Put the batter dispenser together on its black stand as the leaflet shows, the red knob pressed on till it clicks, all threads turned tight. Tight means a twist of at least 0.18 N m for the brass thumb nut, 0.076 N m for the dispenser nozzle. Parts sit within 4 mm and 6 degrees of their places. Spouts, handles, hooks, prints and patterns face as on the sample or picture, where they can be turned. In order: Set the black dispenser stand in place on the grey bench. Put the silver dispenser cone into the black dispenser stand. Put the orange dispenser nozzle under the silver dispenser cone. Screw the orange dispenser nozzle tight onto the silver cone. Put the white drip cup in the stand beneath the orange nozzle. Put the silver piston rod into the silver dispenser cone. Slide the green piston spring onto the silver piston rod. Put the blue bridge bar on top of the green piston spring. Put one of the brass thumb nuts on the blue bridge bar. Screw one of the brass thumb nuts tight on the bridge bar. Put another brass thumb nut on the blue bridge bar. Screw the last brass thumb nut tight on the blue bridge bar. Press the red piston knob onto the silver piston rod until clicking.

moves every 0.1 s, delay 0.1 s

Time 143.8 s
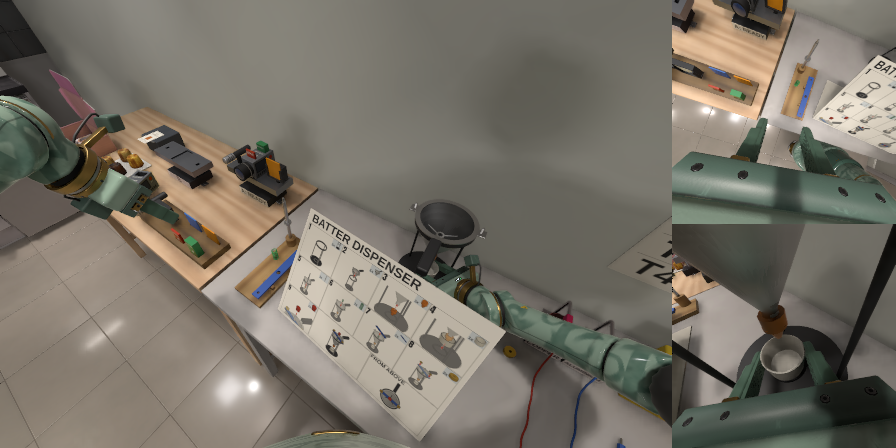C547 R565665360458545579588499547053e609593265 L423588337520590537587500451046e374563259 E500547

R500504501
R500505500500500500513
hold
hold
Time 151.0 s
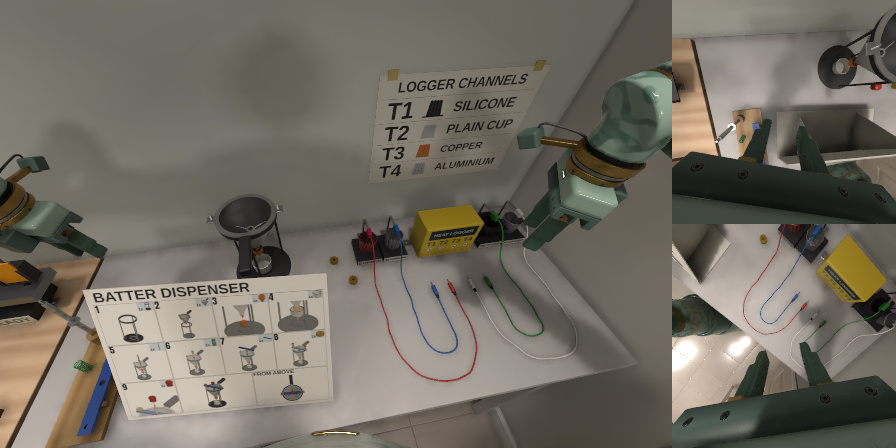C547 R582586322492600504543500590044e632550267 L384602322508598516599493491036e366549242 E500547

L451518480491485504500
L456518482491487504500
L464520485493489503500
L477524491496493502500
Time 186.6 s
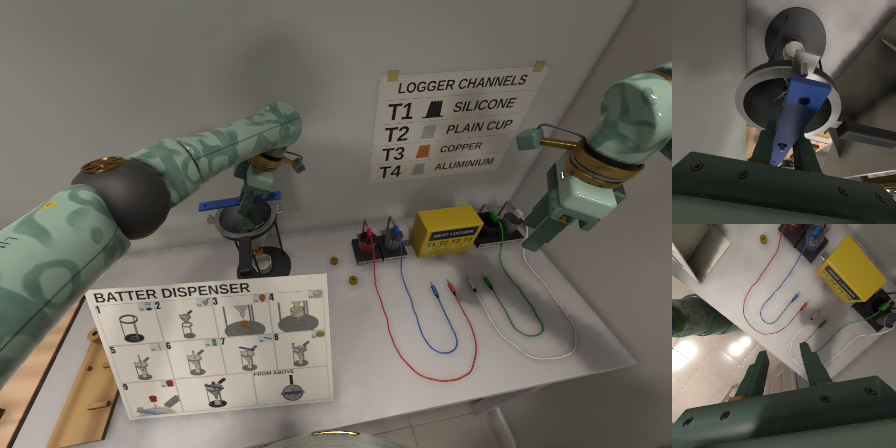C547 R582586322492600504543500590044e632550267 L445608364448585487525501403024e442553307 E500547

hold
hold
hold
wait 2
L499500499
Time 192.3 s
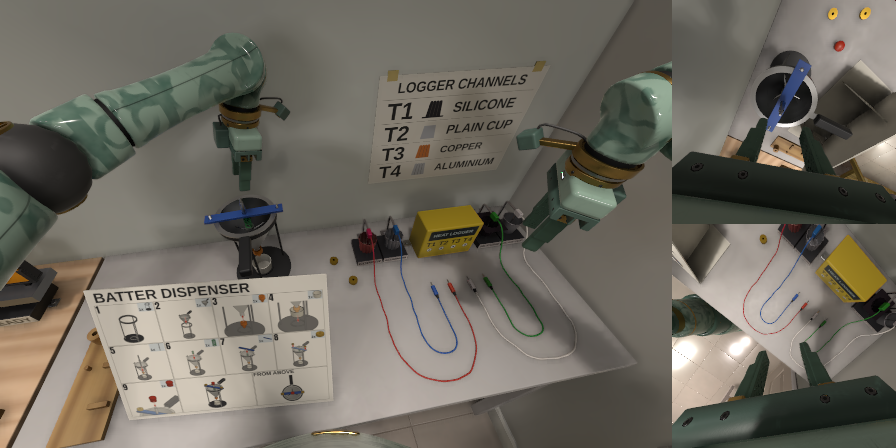C547 R582587322492600504543500590044e632550267 L449588361483599498553508415046e413543302 E500547

L469500471513481481500
L465501468514481482500
L462501466514482482500
L459501465515482482500
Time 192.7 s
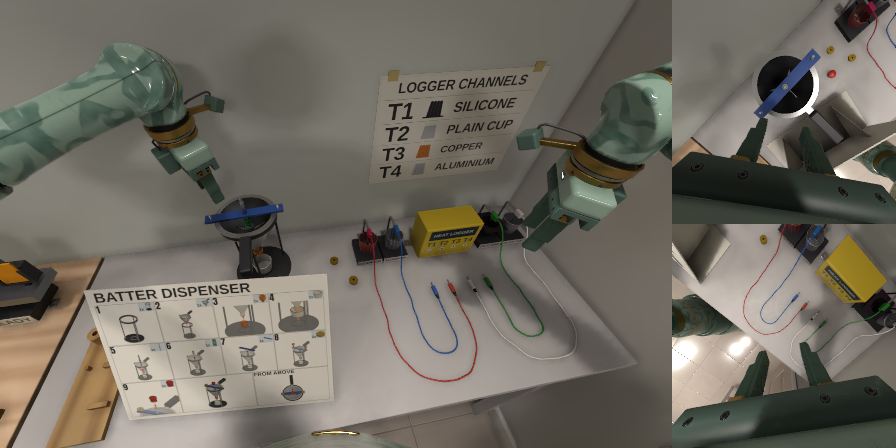C547 R582586322492600504543500590044e632550267 L436588348508598518575506435046e383549279 E500547

L459501466514483484500
L474500478509490490500
hold
hold
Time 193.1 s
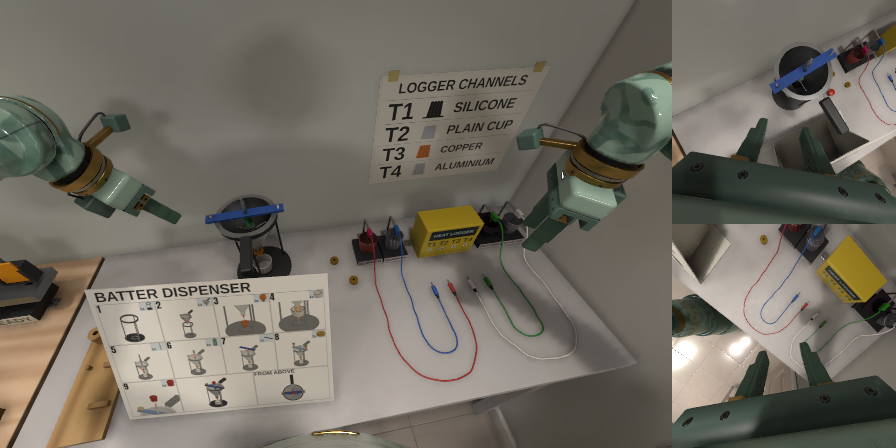C547 R582586322492600504543500590044e633550267 L423588337521590538587500451046e371548258 E500547

L502501502499500500500
hold
L499500498
B500500506
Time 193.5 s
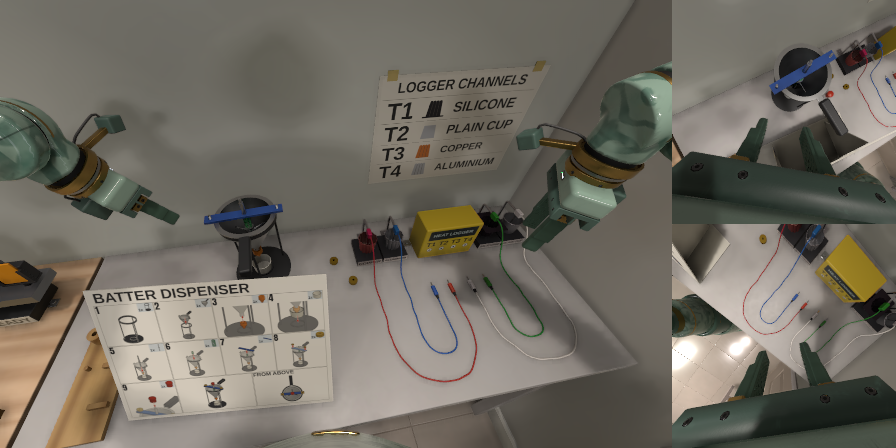C547 R582586322492600504543500590044e632550267 L423588337521590537587500451046e370549258 E500547

B500500516
B500500528
B500500538
B500500549
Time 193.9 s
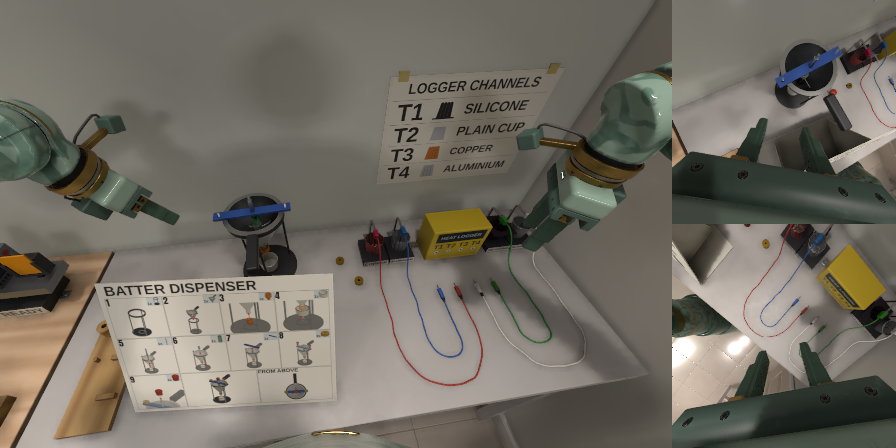C547 R582586322492600504543500590044e631550269 L423589337521590537587500451046e369549255 E500547

B500500558
B500500565
B500500571
B500500574
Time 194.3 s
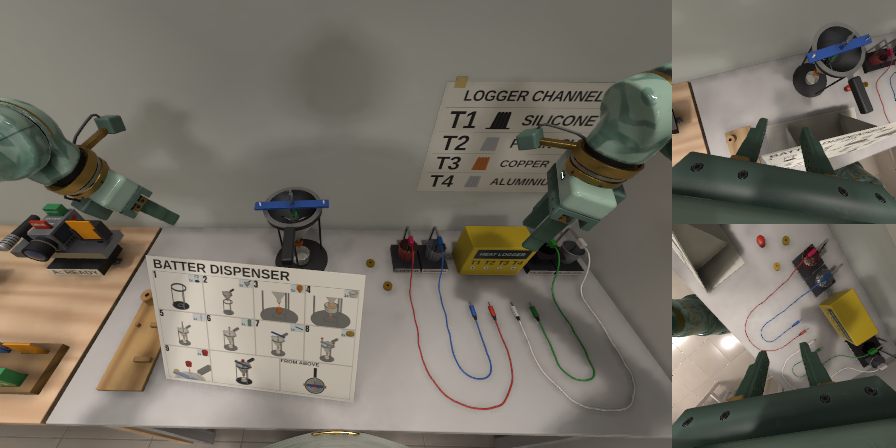C547 R582586322492600504543500590044e631550270 L423589337521590537587500451046e369549254 E500547

B500500578
B500500577
B500500576
B500500574
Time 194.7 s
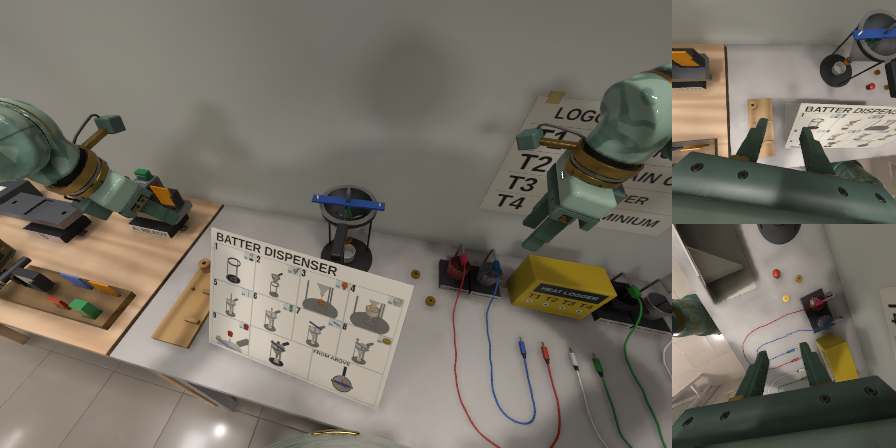C547 R582586322492600504543500590044e631550271 L423589337521590537587500451046e369549254 E500547

B500500570
B500500563
B500500555
B500500547
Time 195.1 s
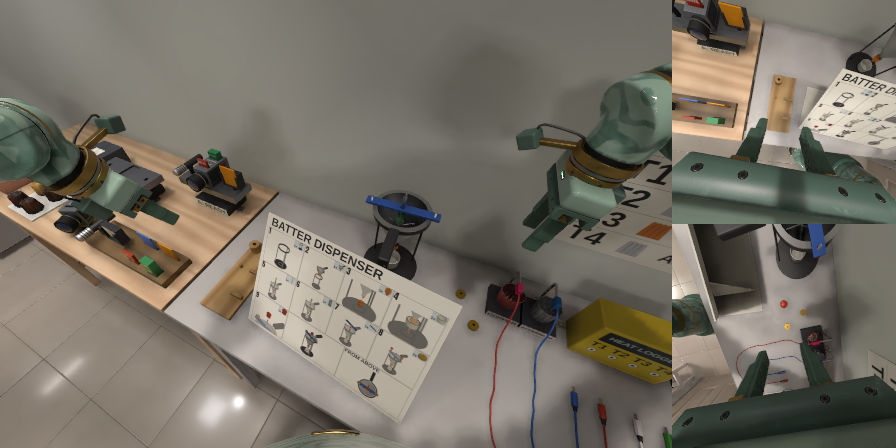C547 R582586322492600504543500590044e631550269 L423589337521590537587500451046e370549255 E500547

B500500537
B500500526
B500500514
hold
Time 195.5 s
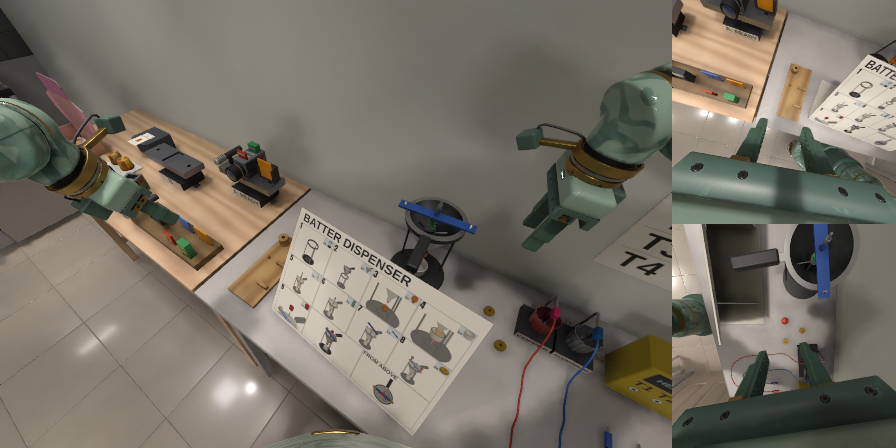C547 R582586322492600504543500590044e632550267 L423589337521590537587500451046e370549257 E500547

hold
hold
hold
hold
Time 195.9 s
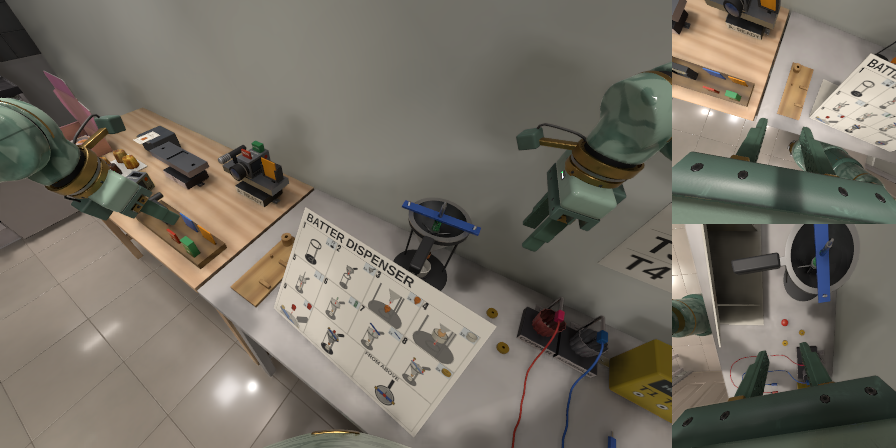C547 R582586322492600504543500590044e632550267 L423589337521590537587500451046e370549258 E500547

R507522494500497499500
R514544489500494498500
R517553487500492498500
R516552488500492498500
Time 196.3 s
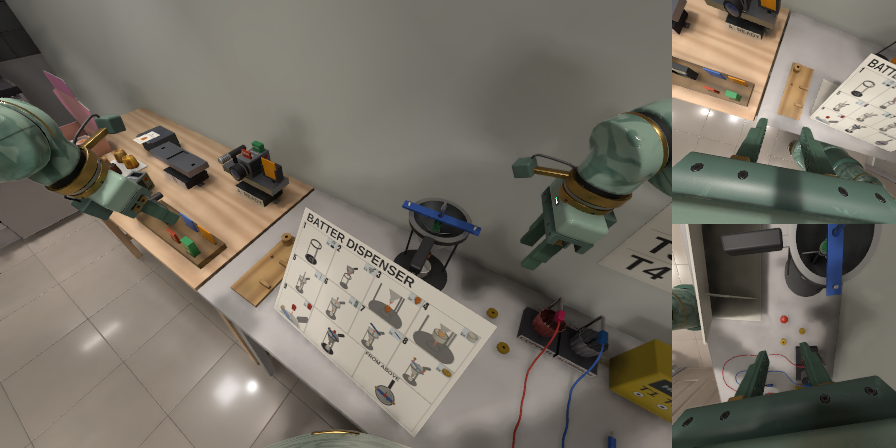C547 R586602319494600503536499593044e635554260 L423588337521590537587500451046e370549258 E500547

R515551488499493498500
R516551487499493498500
R516551487500493498500
R517552487500493498500
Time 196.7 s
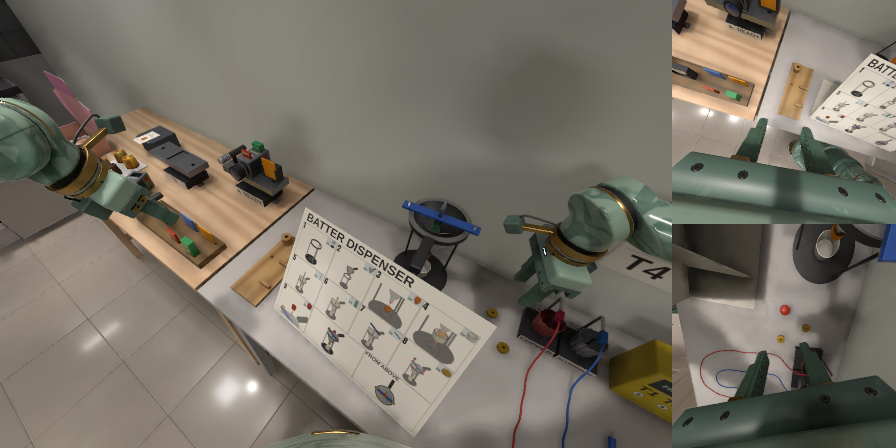C547 R593625313497600501526500597044e636557254 L423589337521590537587500451046e370549258 E500547

R517552488500492498500
R516551488500492499500
R515551488500493499500
R514550488500494498500
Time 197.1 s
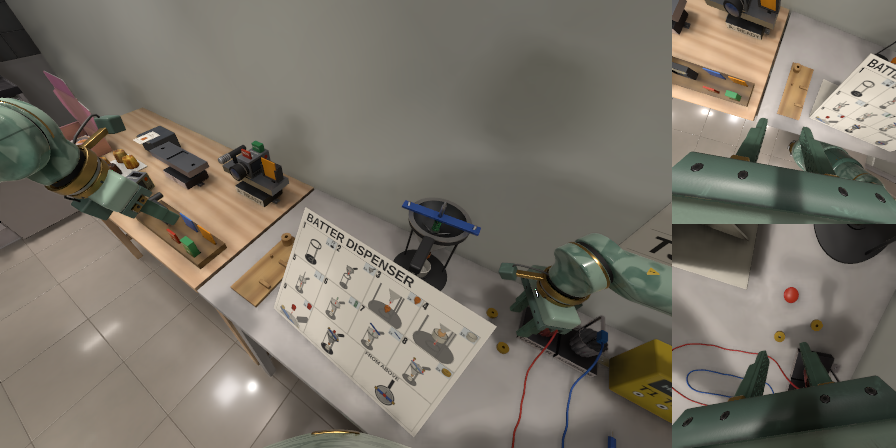C547 R600648308498600500514500599044e635563251 L423589337521590537587500451046e370549258 E500547

R511545491500495498500
R508537494500496499500
R504521498
hold
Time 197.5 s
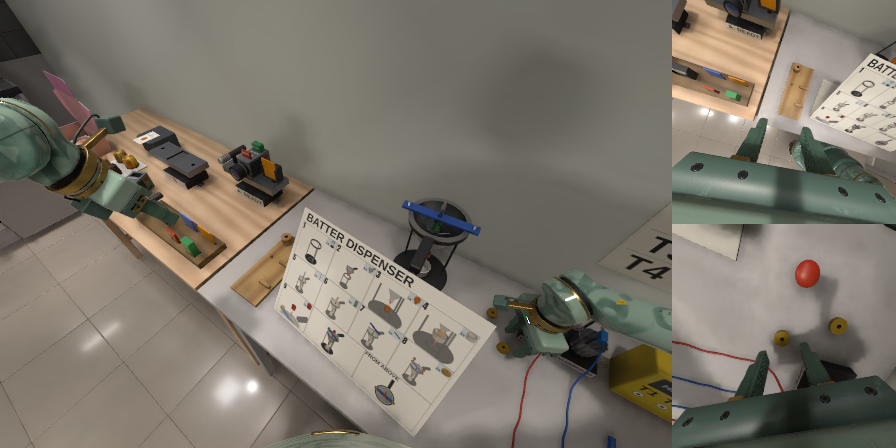C547 R604664305500600500509500600044e633570251 L423589337521590537587500451046e370549258 E500547

hold
hold
hold
hold
R495509500
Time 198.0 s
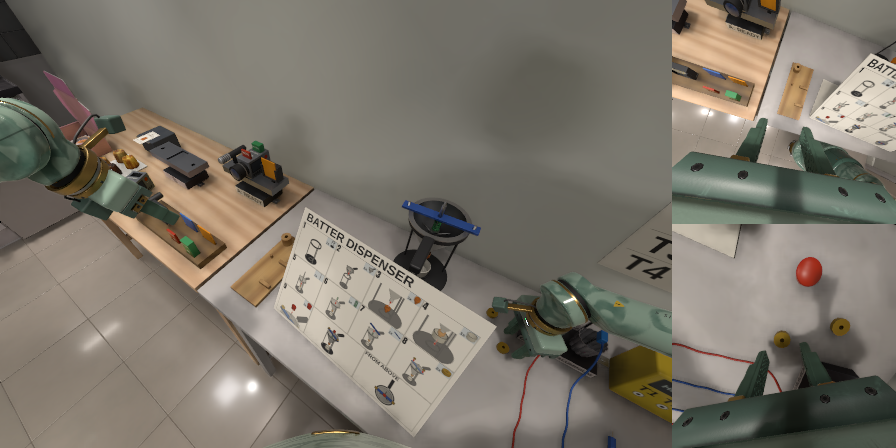C547 R604664306500600500509500600044e633570251 L423589337521590537587500451046e370549258 E500547

R492518500
R494518500
R498513500
R500507499
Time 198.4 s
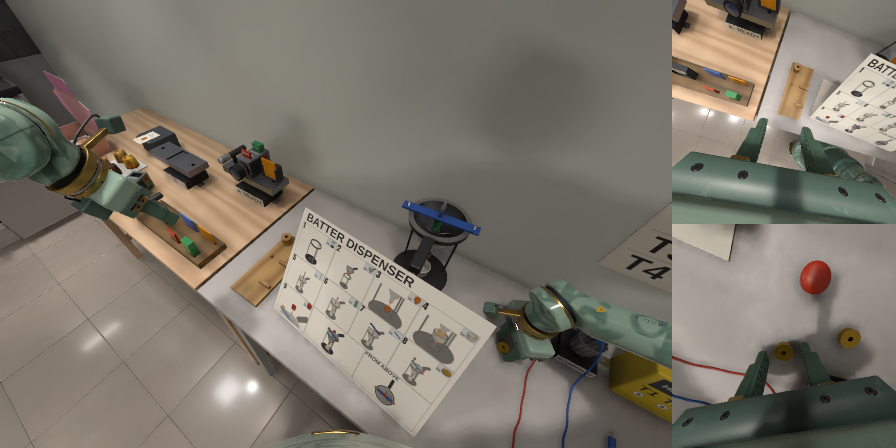C547 R602671306500600500509500600044e630574252 L423589337521590537587500451046e370549258 E500547

hold
R500499500
R500499500500500500479
hold
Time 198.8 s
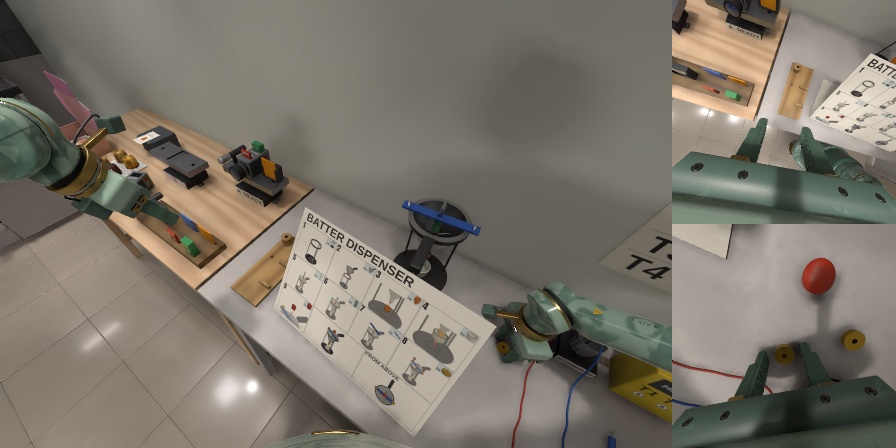C547 R602671305500600500509500600029e630575252 L423589337521590537587500451046e370549258 E500547

R500500500
hold
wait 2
R500500500500500500494 L526502498500500500504
R500496500 L552504496
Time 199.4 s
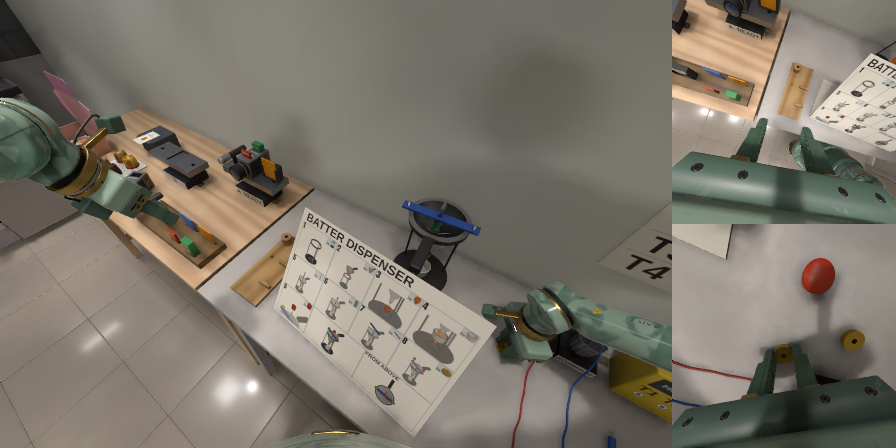C547 R602671306500600500509500600024e630575253 L424589337521590537587500451046e371549260 E500547

R500480500500499500500 L562504497
R501462500500497500500 L562503497
R500448500500493500500 L560504495
R499441500499490500500 L560504495500501500500
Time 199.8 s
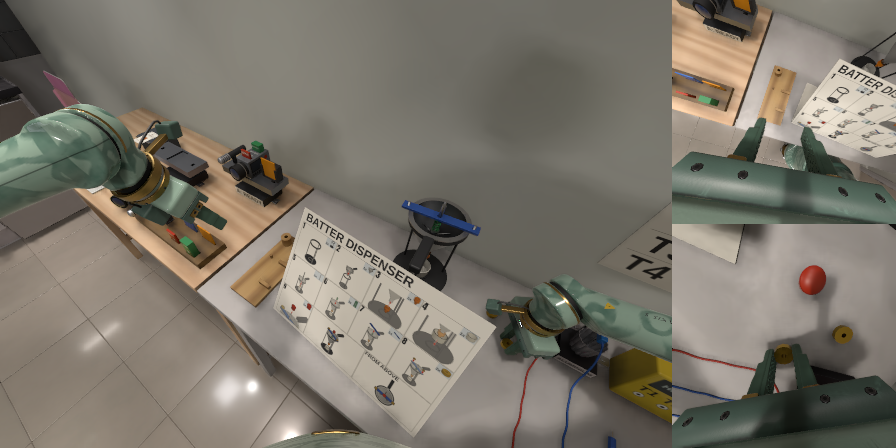C547 R602660305500600501505499600023e634566251 L450591335521590537587500451050e382554277 E500547

R499438499499489500500 L561504495
R499440500499490501500 L561504496
R498441504499489501500 L562504495499500499500
R496446509499489500500 L560503495
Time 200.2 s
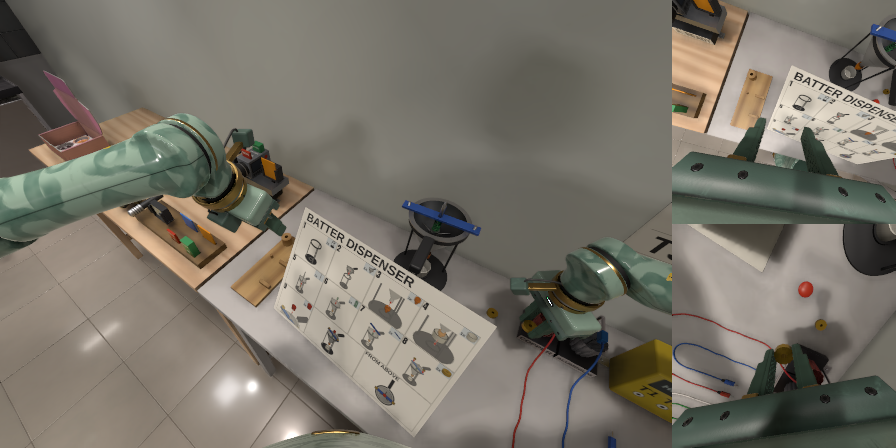C547 R601634306500600501490499599023e639553248 L477593334521591537587500450050e401556293 E500547

R493451517500489500500 L560504495
R489457525500489500500 L561504496500501500500
R485467537499489500500 L562504496e557504517
R482476548499489500500 L561504496e557505512
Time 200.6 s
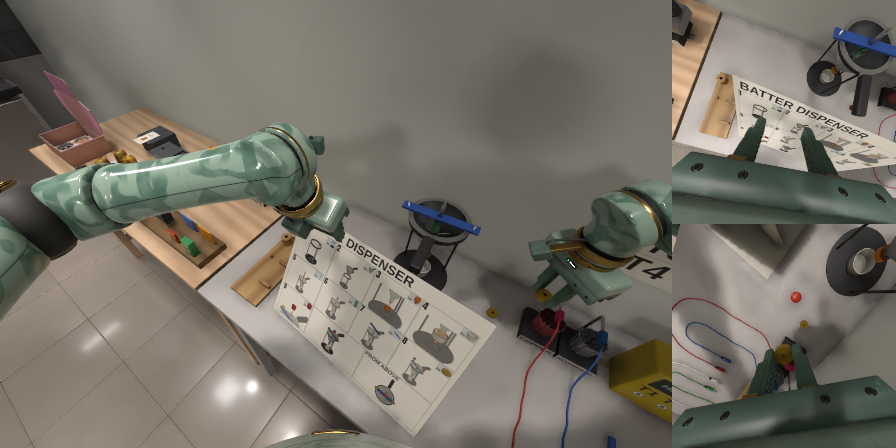C547 R598614315500600501473500596023e636553256 L503595333521591537586500450050e425557304 E500547

R479480554500489500500 L560505496e557503507
R477481555501490500500 L560504496e557501502
R478482554501490500500 L558504495500501499500e556502497
R479484552501490500500 L554507495
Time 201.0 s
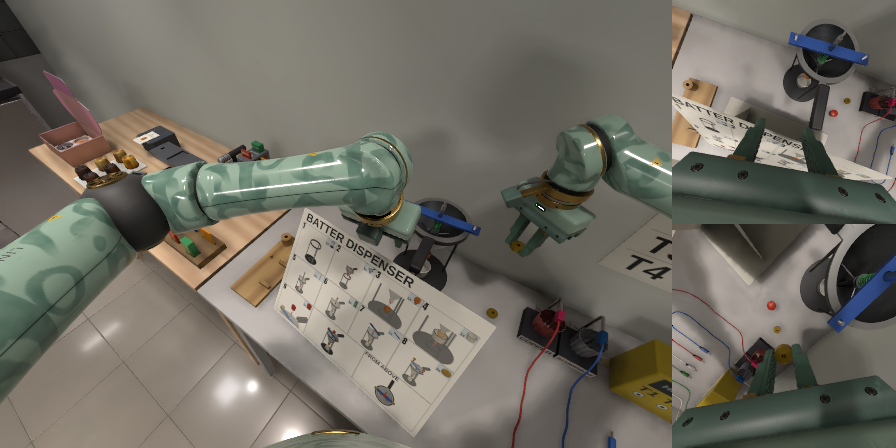C547 R589605338500600499458501591023e624555278 L530597332521591537586501450050e451558305 E500547

R483494542501491500500 L538515497
R488504529501494500500 L520521499500500499500
R494505515 L507515499
R498502504501499500500
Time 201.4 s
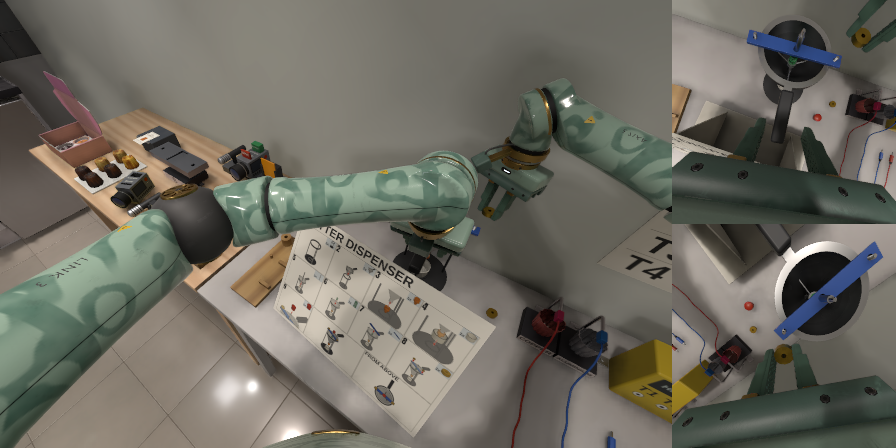C547 R582604354500600499448501585023e613554289 L544604331521591536586500449050e462561302 E500547

hold
hold
hold
hold
